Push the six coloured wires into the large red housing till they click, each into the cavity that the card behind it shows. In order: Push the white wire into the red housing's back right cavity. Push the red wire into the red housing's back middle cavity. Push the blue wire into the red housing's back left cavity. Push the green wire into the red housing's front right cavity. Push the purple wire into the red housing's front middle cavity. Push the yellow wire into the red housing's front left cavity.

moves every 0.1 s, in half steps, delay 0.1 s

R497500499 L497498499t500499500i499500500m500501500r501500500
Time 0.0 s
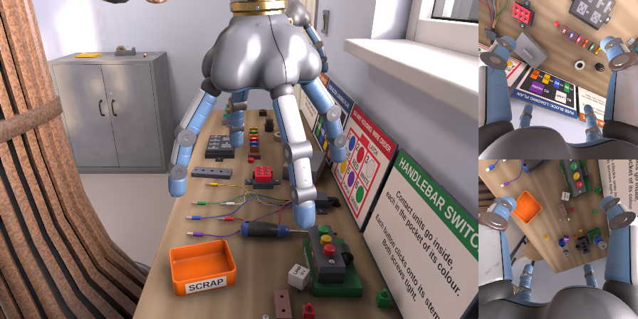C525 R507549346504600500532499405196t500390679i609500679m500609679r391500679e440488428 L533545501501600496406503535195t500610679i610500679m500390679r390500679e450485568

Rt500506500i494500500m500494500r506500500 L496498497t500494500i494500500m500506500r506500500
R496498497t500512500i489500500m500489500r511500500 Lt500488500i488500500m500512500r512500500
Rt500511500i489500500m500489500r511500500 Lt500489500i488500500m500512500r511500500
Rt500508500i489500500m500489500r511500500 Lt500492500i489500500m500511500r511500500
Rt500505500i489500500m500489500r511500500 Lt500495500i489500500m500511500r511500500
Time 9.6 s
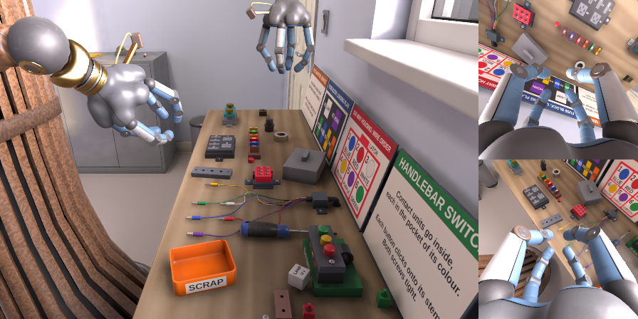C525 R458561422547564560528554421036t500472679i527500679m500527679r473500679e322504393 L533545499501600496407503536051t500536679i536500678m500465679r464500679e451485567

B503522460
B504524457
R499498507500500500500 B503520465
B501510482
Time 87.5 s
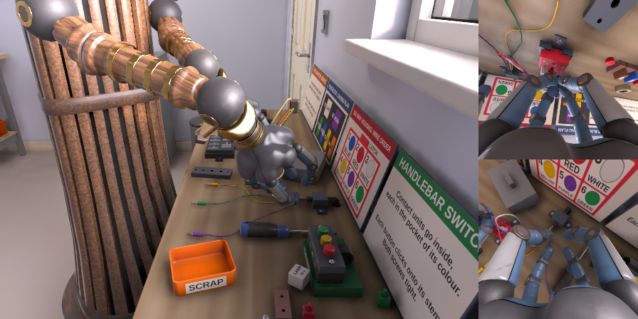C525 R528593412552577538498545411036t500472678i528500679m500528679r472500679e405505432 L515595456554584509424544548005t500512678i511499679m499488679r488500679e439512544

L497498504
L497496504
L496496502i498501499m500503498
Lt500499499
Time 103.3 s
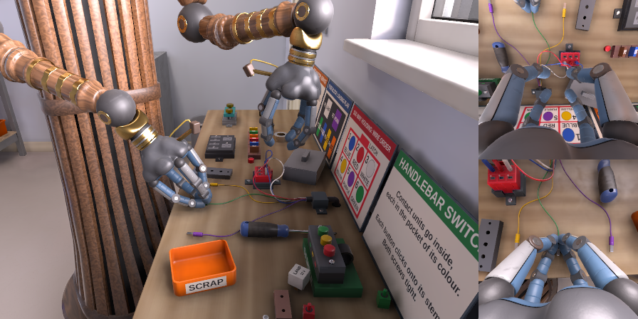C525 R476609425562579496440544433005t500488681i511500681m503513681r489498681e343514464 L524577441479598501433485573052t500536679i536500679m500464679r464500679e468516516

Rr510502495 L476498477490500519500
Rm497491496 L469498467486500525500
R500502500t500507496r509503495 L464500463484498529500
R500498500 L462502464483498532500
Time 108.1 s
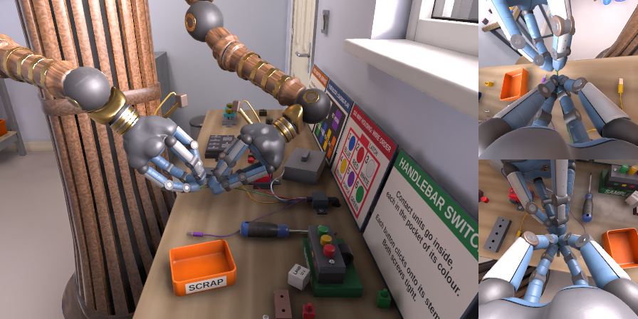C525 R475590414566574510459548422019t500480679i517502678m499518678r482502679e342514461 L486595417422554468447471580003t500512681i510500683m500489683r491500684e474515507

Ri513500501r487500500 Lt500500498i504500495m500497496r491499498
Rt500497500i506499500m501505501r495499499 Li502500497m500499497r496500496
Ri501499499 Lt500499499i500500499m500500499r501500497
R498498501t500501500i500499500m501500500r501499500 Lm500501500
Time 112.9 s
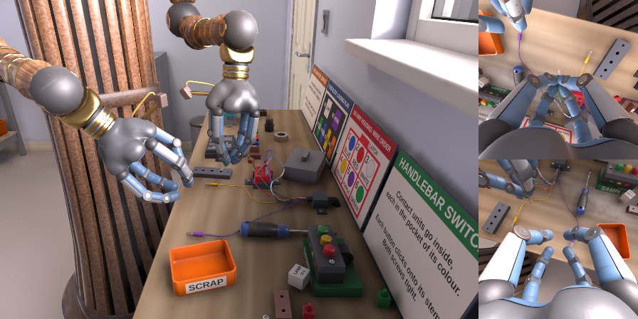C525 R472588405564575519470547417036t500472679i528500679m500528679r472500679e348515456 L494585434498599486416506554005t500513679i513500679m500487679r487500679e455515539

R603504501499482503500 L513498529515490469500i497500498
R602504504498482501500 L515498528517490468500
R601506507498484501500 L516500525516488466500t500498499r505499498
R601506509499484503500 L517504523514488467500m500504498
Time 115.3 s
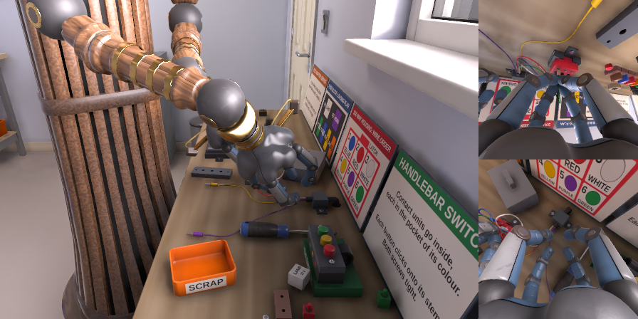C525 R528594412552577538498546411036t500472679i528500679m500528679r472500679e407505436 L511595447556581520421543544005t500512679i512500679m500488679r488500679e457516534

hold
L500502500
Lm499505498
L498504501t500498500
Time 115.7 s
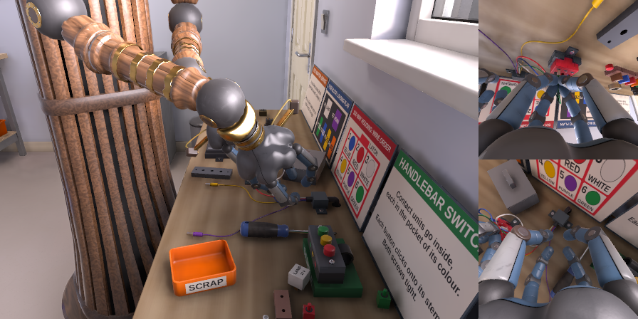C525 R528594412552577538498546411036t500472679i528500679m500528679r472500679e407505436 L511595447556581520421543544005t500512679i512500679m500488679r488500679e457516533

L498506501r505498498
L497508499i496500498
L496506500
L496504502
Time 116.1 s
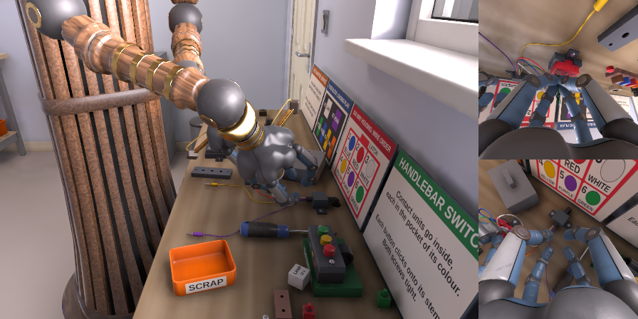C525 R528594412552577538498546411036t500472679i528500679m500528679r472500679e407505436 L511597446556580520421544544005t500512679i512500679m500487679r488500679e457516533

hold
Lt500499499i497500498
hold
L498500501499500503500t500495497i493500496m500509495r509500495
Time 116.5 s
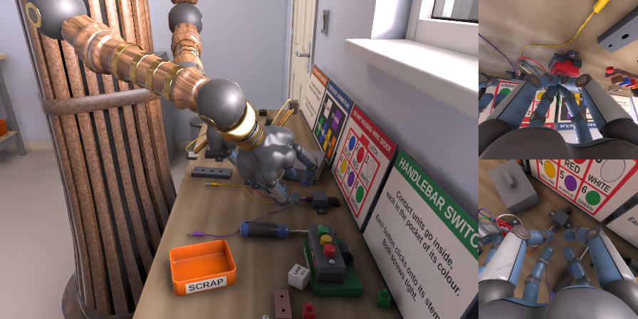C525 R528594412552577538498546411036t500472679i528500679m500528679r472500679e407505436 L511597447556580520421544544005t500512679i512500679m500487679r488500679e457516533

L498498501499500510500t500494497i492500496
L501494502495502516500
L501494502494502519500
L500494500494500519500
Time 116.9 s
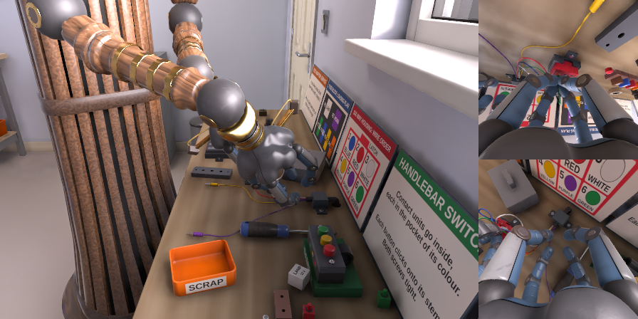C525 R528594412552576538498546411036t500472679i528500679m500528679r472500679e407505436 L511597447547587518417536543003t500511679i511500678m500488679r488500679e457515535

L498498501498500513500
L498504501
L497510499
L497514499
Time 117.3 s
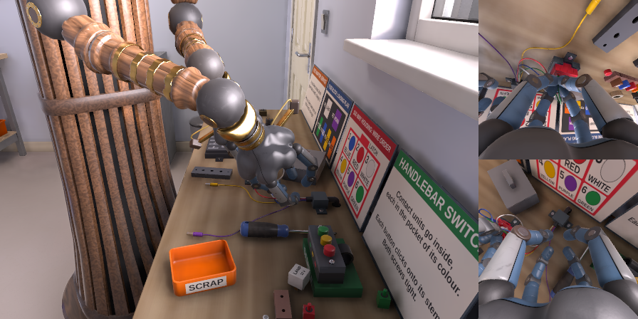C525 R528594412552577538498546411036t500472679i528500679m500528679r472500679e407505436 L511598447542589517416532543003t500511678i511500678m500488679r488500679e457515535

L496516502
L496518502
L498518501
L499520503
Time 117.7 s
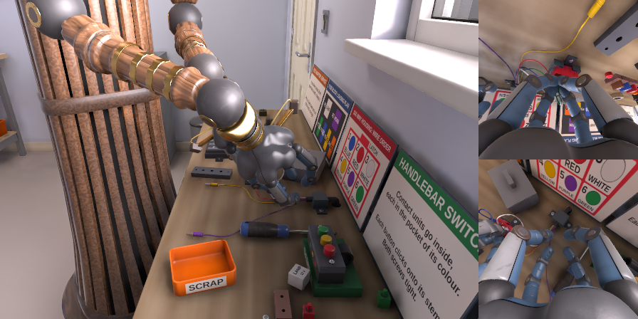C525 R528593412552577538498546411036t500472679i528500679m500528679r472500679e407505436 L511599446543589517416532543002t500510678i510500678m500488678r487500679e457515534

L499520503
L499520503499500503500
hold
R500498500
Lm501508497
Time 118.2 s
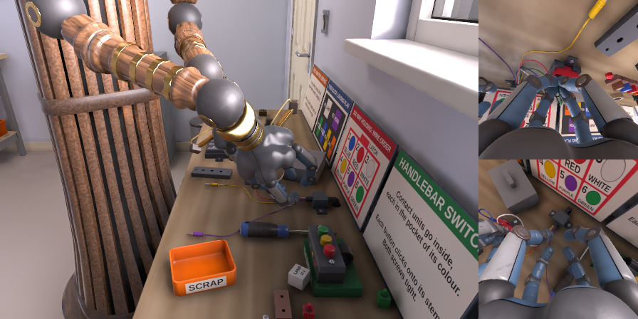C525 R528593412552576538498546411036t500472679i528500679m500528679r472500679e408505436 L510599446543589517416532543002t500510678i509500677m499488678r486500679e457516534

L497514504t500499499i499500499m501504498r506500497
R496498500 L496510502t500504500i505500500m501498499r500500498
R479498495498508501500 L494504501t500508500i509500501m501494500r495500499
R459498488498518501500 L491498500t500508501i509500502m501494501r495500500
R439500483500528500500 L486492499m502494502
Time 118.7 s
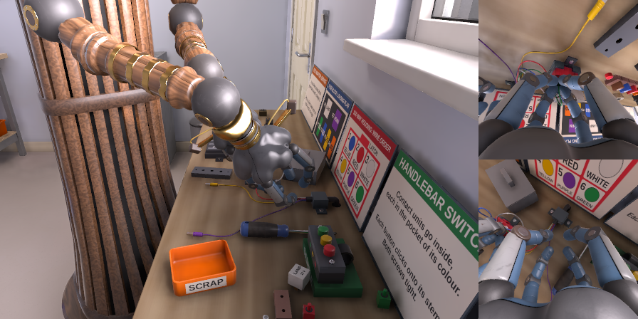C525 R524594411554577534491545411036t500472679i528500679m500528679r472500679e401508439 L510600446542589517415532543014t500517678i516500678m499483678r482499678e457516534

R428500480500534500500 L481488494r498501501
R421500479500534500500 L478486493m500499500r500501500
R422502478498534501500 L477482492
R426506476498536501500 L480472493499502503500
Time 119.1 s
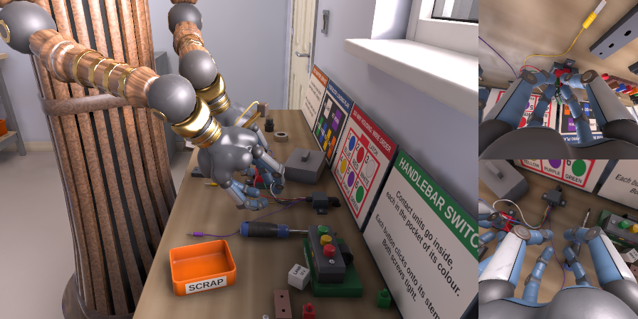C525 R508594405560578519468544416036t500472679i528500679m500528679r472500679e380514446 L505596445542589516415532543018t500519679i519500679m500481679r481500679e457516534

R426508476500536500500 L486460494499506510500
R426510476500536500500 L495454498497510520500e506500511
R427510478498536501500 L503452501495514525500
R429514482498532501500 L514454501495516528500
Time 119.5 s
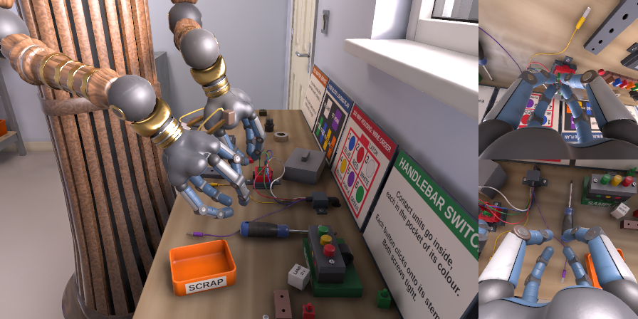C525 R492596399562579501446544428036t500472679i528500679m500528679r472500679e362516452 L503587443531595511416522549018t500519679i519500679m500481679r481500679e457515537

R432518480498526501500e442498511 L526458502496516527500
R442524481498514501500e459498504 L536466499496518527500
R456528485e476498502 L543474500496518530500
R469528489500500500500 L546480498496516530500
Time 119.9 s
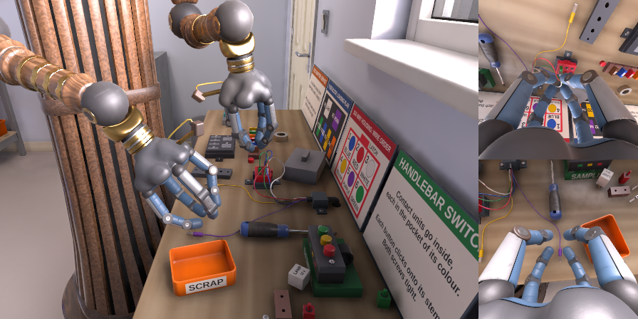C525 R479601395561579493437543435036t500472679i528500679m500528679r472500679e352516454 L510579443510599505420505560018t500519679i519500679m500481679r481500679e458516533

R484524495 L548486497495516528500
R493514499 L549494499495516528500
L547498499495514525500
L538498498497512520500
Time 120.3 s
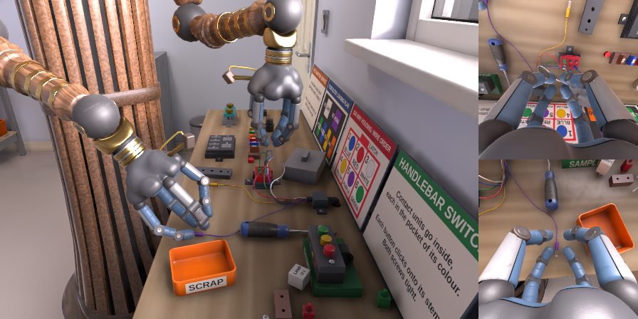C525 R477604394561579493437543435036t500472679i528500679m500528679r472500679e351516454 L521578442489599501428491569018t500519679i519500679m500481679r481500679e464516523

L527498499497510515500
L513500500498506508500
L503498501
hold
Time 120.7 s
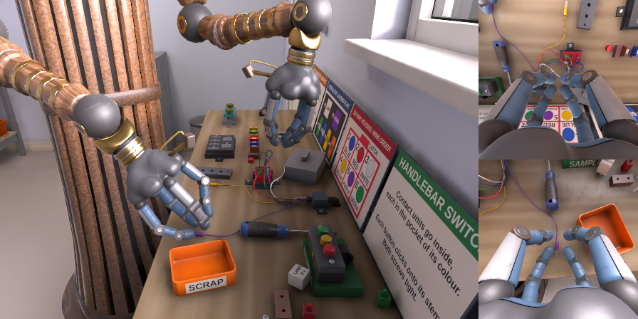C525 R477604394561579493437543435036t500472679i528500679m500528679r472500679e351516454 L524577441481598500433487573018t500519679i519500679m500481679r481500679e467516518

hold
R500504504500502500500t500502500i498500500m500497500r503500500 L498500501t500503500i503500500m500497500r497500500
R501510506t500504500i495500500m500495500r505500500 Lt500508500i508500500m500492500r492500500
R500512504500502500500t500504500m500495500r506500500 Lt500513500i514500500m500487500r486500500
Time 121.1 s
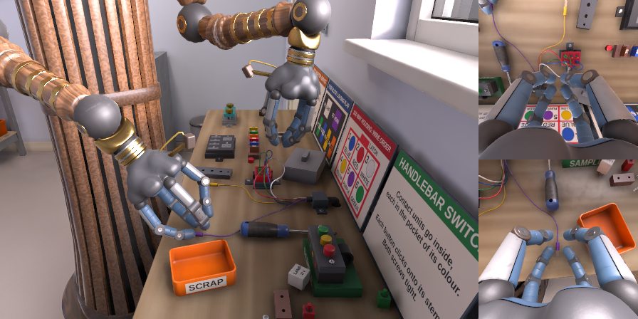C525 R477606395561579493437543436032t500474679i526500679m500526679r474500679e352516454 L524577442482598500433487573024t500522679i522500679m500478679r478500679e467516518

R501512502t500504500i495500500m500495500r506500500 Lt500513500i514500500m500486500r486500500
R498514501t500504500i495500500m500495500r506500500 Lt500509500
R498512501t500504500i495500500m500495500r506500499
R498508501t500504501i495500500m500495500r506500500
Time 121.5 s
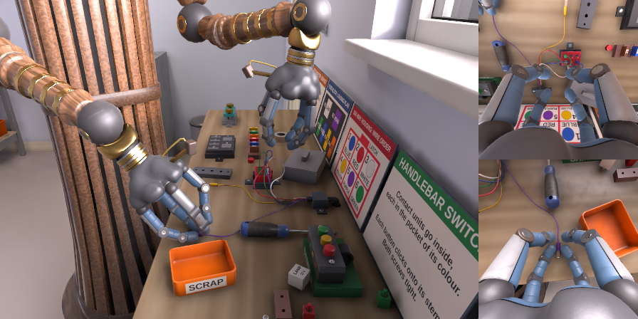C525 R477609395561579493436543436020t500480679i520500679m500519679r482500679e353516454 L524577442482598500433487573050t500535679i535500679m500465679r465500678e467516518

R498504501t500504500i495500500m500495500r506500500
R498504501t500505500i494500500m499495500r505500500
Rt500506500i494500500m499495500r506501500
R499504503t500505500i494500500m498495500r506502500
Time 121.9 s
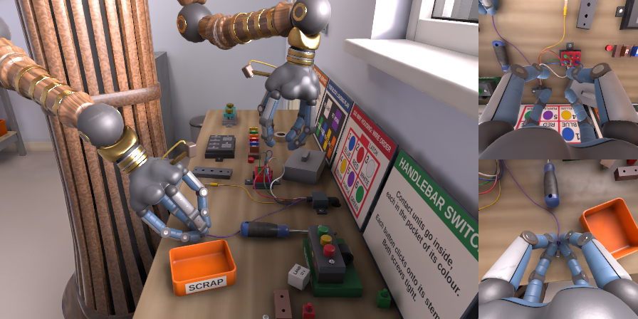C525 R477609395561579493436543436009t500485679i514500680m502514679r487498680e353516453 L524577442482598500433487573051t500536679i535500679m500464679r465500679e467516518

Rt500506499i493500499m498494499r507502499
Rt500507499i492500499m497493499
Rt500507499m497493499 L496498497499498503500
Rt500505498i493501497m497494497r507502497 L485498485494496510500
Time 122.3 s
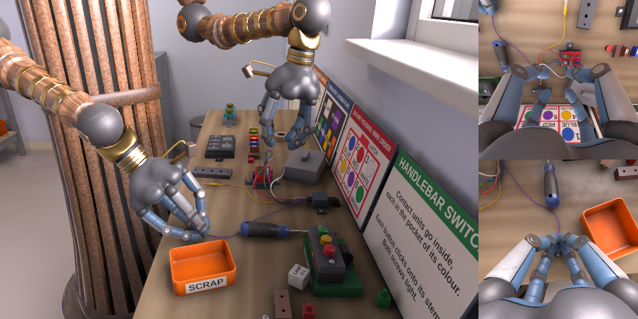C525 R477609395561579492436543436005t500487681i512499682m503512681r489498681e353516453 L524577441481598500433487573051t500536679i535500679m500464679r465500679e467516518

Rt500508496i489501494m497490495r510502495 L474498473487494518500
R501504502 L465498464484492525500
R501502502t500507496r509503495 L459498458481492528500
R501498502i490500495 L458500457479490529500
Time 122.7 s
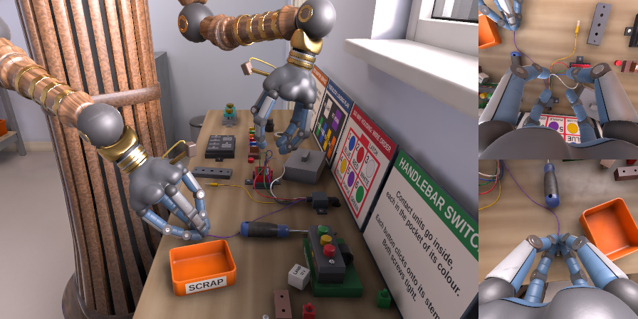C525 R477609395561579493436543436005t500488681i511499681m502512681r489498681e353516453 L516577433465593488431483571051t500536679i535500679m500464679r465500679e468516516

R498494501m497491495 L457502457478490530500
R498488501 L455504458478490530500
R499482503502498499500i491500495 L453506459478490530500
R499472503501490497500t500506496r509503495 L453510459478490530500
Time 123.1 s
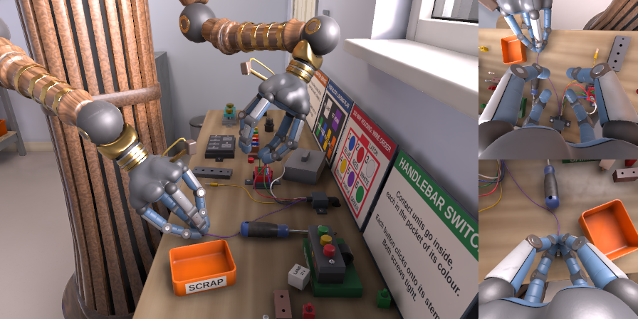C525 R477607395561579493437544436005t500488680i511500681m502513681r488499681e352516454 L506578423446579471431478569051t500536679i536500679m500464679r465500679e469516516

R496462502500482496500i491500495 L454516461479490529500
R493458504500472496500 L452520462479490529500
R494458506500466496500t500505497i492501495 L452522465479490529500
R491458509502464495500m497491495 L455524467485492522500
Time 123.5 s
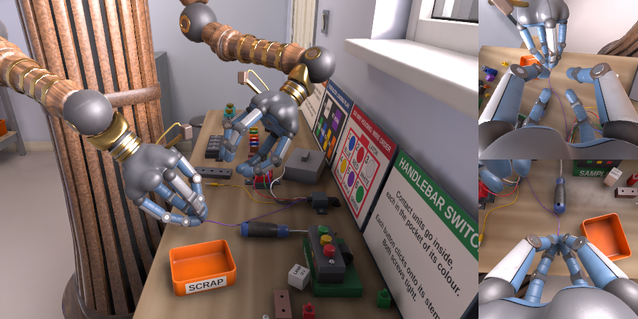C525 R476598396564577505452545425006t500488680i510500681m502513681r489499681e351516453 L495582413433560457432472567051t500536679i536500679m500464679r465500679e469516515

R489460513502464495500 L460526472491496512500
R490466515502466495500i492501496r510502497 L466524480496498505500
R490476515503472496500r510502498 L475518488
R493486508501484497500 L486508494
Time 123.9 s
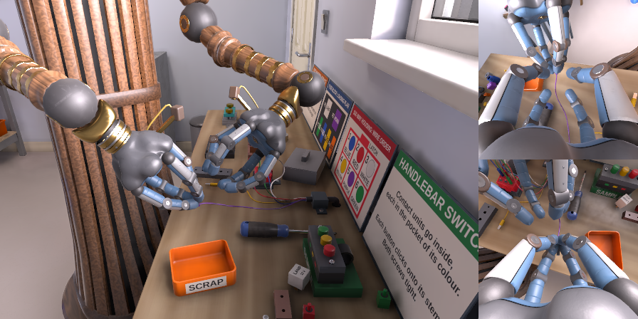C525 R474591399563575522473547416005t500488680i510500680m501513681r490500682e353516452 L488587408430554453432470567051t500536679i536500679m500464679r464500679e469516514

Rr510502496
Ri493501496r507501494
Rt500504497
R498500501i493502496r506501494
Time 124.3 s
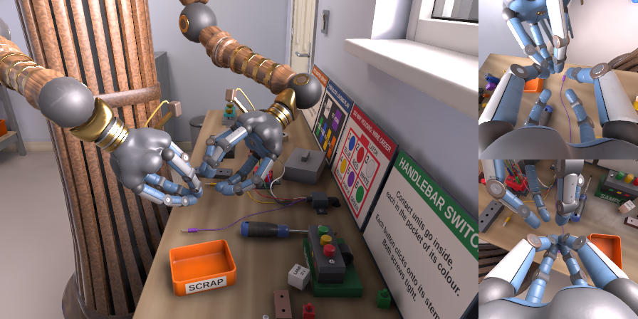C525 R474590399563574523476547415005t500488679i510500680m500512680r490501681e354516452 L487587408430554453432471567051t500536679i536500679m500464679r464500679e469516514

Rm498492496
hold
R496500502i494502496
Rm499493496r507501496
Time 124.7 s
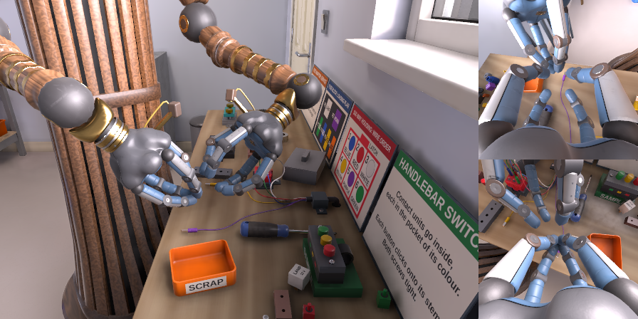C525 R474590399563574523475547415005t500488679i510500680m500512680r489501680e354516452 L487587408430554453432471567051t500536679i536500679m500464679r464500679e469516514

R498500501
Rt500503498i494502497
Rm500493496
Rr506500496
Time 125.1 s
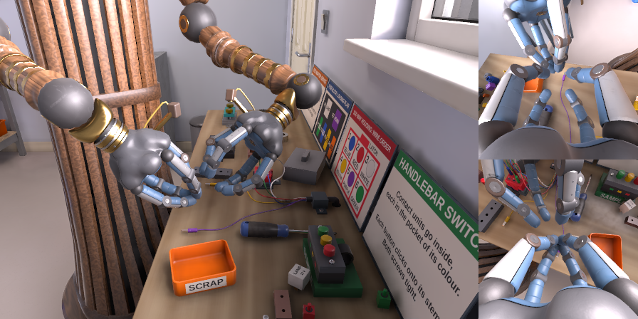C525 R474591399563574523475547415005t500488679i510501680m500512680r489501680e354516452 L487587408430554453432471567051t500536679i536500679m500464679r464500679e469516514

hold
R499508503499506503500t500501499i496501498m500495497r504500497 L501492502504502500500
R500524500498518505500t500493500i505501499m499504498r495500499 L506476506513504500500
R500540500499526507500t500484500i517501500m499514499r484500500 L514464509522506499500
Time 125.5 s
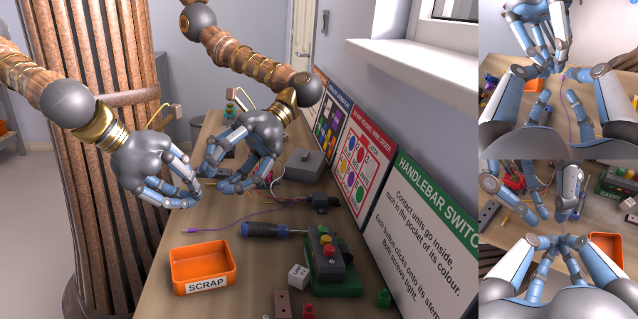C525 R474593399563576519469546417007t500486678i511500679m500513679r488500679e353516452 L488585408430556456433467566051t500536679i536500679m500464679r464500679e470516513

R499548498498530508500t500482500i522501501m500518499r480500500 L527464513527510499500
R499544498498526508500t500488500i516500500m500514500r485500500 L535470520530512500500
R499534498497516504500t500496500i507500500m500507501r493500500 L539478522530510500500
R500522500498506501500 L535484520527508499500
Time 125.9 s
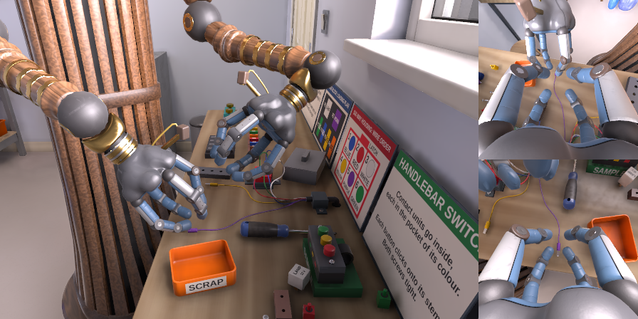C525 R474603398561579507452544424040t500469678i530501679m499529678r471500679e352516453 L495579413428564474437454562051t500536679i535500679m500464679r464500679e475514505

R498510501t500501500i499499500m500500501 L528490514520508499500
Rr501500500 L517494511513506500500
Rt500501500m500499500 L507496508
Rt500501500i499500500
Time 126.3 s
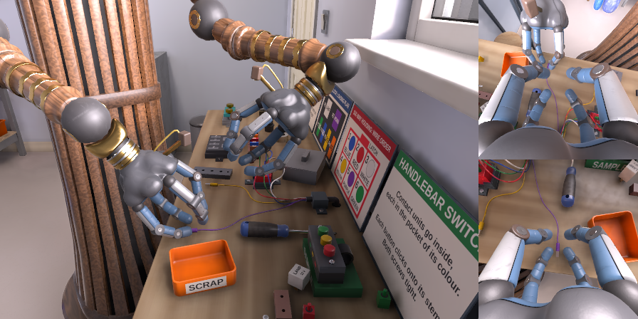C525 R474605398561579507452543424040t500470678i529500679m499530679r471500679e352516453 L500577415427567483439448559051t500536679i536500679m500464679r464500679e478513500

Rm501499499
Ri499500500
Rt500501501m500499500r501500500
Rm500499500
Rt500501500
R501498502 L498498501
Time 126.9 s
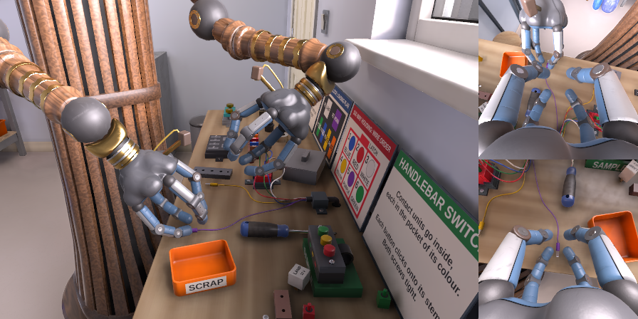C525 R474605398561579507452543424037t500472679i528500679m500528679r472500679e352516453 L500578415427567484439448559051t500536679i536500679m500464679r464500679e478513500

hold
hold
hold
R496502502500506500500t500505500i495500500m500495500r505500500
R495506503499510498500
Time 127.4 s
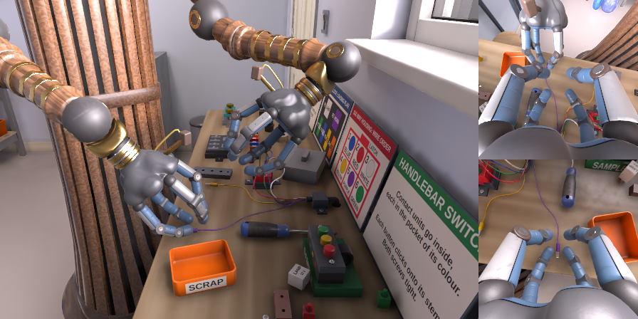C525 R474605398561579506451543424036t500472679i528500679m500528679r472500679e352516453 L500577415427567484439448559051t500536679i536500679m500464679r464500679e478513500

R496512505t500505500i494500500m500495500r505500500
R496514502500502500500t500505500i494500500m500495500r505500500
R498514501t500505500i494500500m500495500r505500500
R498512501t500505500i494500500m500495500r505500500
